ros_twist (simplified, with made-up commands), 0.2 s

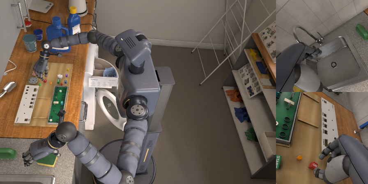R 570 -375 56, 0 -1 -100, 48 88 0, 12, tips 15 28 125, 15 66 126, 7 43 74, -10 40 66, -22 39 60. L 489 388 402, 0 0 -100, -100 0 0, 96, tips 15 12 123, 21 -106 124, 4 -106 125, -13 -107 122, -28 -104 102. Base. Camera 323 920 1431, -21 -62 -76, -98 17 13

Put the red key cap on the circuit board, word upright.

right_twist: {linear: {x: 0.001, y: 0.001, z: -0.064}, angular: {x: 0.01, y: -0.02, z: -0.02}}
right_gripper: {position: 0.012}
right_thumb: {thumb_x: 0.000, thumb_y: 0.000, thumb_z: 0.000}
right_index: {index_x: 0.000, index_y: 0.000, index_z: 0.000}
right_middle: {middle_x: 0.000, middle_y: 0.000, middle_z: 0.000}
right_ring: {ring_x: 0.000, ring_y: 0.000, ring_z: 0.000}
right_little: {little_x: 0.000, little_y: 0.000, little_z: 0.000}
left_twist: {linear: {x: 0.000, y: 0.000, z: 0.000}, angular: {x: 0.00, y: 0.00, z: 0.00}}
left_gripper: {position: 0.096}
left_thumb: {thumb_x: 0.000, thumb_y: 0.000, thumb_z: 0.000}
left_index: {index_x: 0.000, index_y: 0.000, index_z: 0.000}
left_middle: {middle_x: 0.000, middle_y: 0.000, middle_z: 0.000}
left_ring: {ring_x: 0.000, ring_y: 0.000, ring_z: 0.000}
left_little: {little_x: 0.000, little_y: 0.000, little_z: 0.000}
cmd_vel: {linear: {x: 0.000, y: 0.000}, angular: {z: 0.00}}
